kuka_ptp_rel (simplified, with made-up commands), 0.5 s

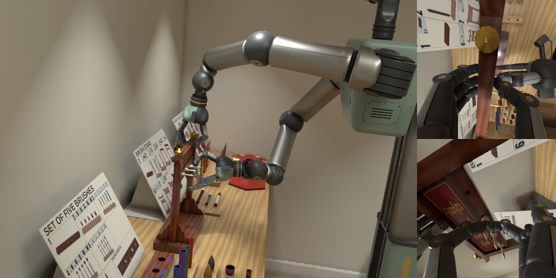R joints 38 24 -103 85 70 -27 -118, 614 -36 253, 98 22 -2, -9 34 -94, 0, tips 0 -11 127, 23 78 145, 0 7 129, -23 77 145. L joints 98 -10 -115 53 -70 15 155, 636 -64 329, 12 0 -99, -99 1 -12, 20, tips 0 19 144, 23 -19 146, 0 -19 147, -23 -19 147. Torso joints 927. Base. Camera 365 1404 743, 13 -96 -25, -98 -16 9

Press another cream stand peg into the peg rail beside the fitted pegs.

R: PTP_REL {A1 0.22, A2 -0.30, A3 0.38, A4 -1.21, A5 -1.00, A6 0.12, A7 1.09}
L: PTP_REL {A1 0.03, A2 0.25, A3 0.23, A4 0.62, A5 -0.06, A6 -0.28, A7 0.30}
L: GRIP(4.8)
L: SET_thumb({thumb_x 0.0, thumb_y 1.0, thumb_z 0.9})
L: SET_index({index_x 0.0, index_y 1.0, index_z 0.3})
